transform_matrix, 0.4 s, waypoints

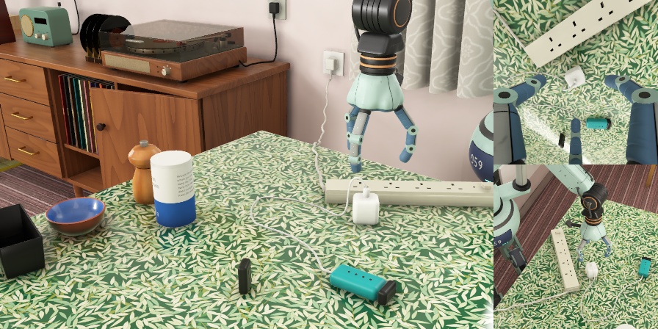R 438 240 133, 2 0 -100, -21 98 -1, 99, tips 0 -58 146, 50 29 146, -50 29 147. Camera 844 1120 511, -18 -91 -38, -98 21 -3
matrix: -0.978 -0.207 0.020 0.438 -0.207 0.978 -0.001 0.240 -0.019 -0.006 -1.000 0.133; gripper: 0.099; thumb: 0.000 -0.058 0.146; index: 0.050 0.029 0.146; middle: -0.050 0.029 0.147

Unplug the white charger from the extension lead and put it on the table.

done
